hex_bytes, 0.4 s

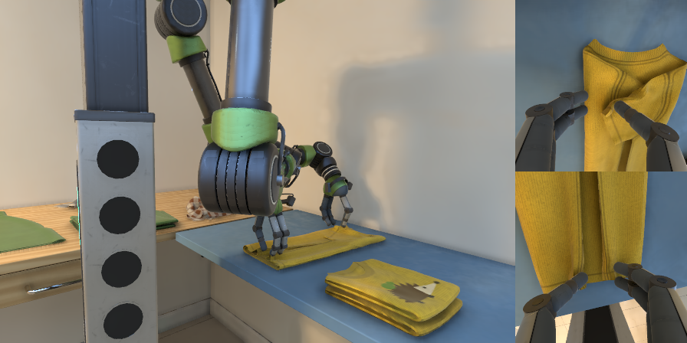R 36 297 836, 7 99 -9, 57 -12 -81, 36, tips 0 -27 145, 12 26 147, -12 26 146. L 268 292 1080, 6 99 -10, 55 -12 -83, 36, tips 0 27 145, 12 -26 147, -12 -26 146. Base. Camera 1133, 0 12 99, 100 -2 0

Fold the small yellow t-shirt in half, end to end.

8027937ED8CC81080AB588008008008008008008008008008017957F28CF7FA7FCB5E800800800800800800800800800800800800
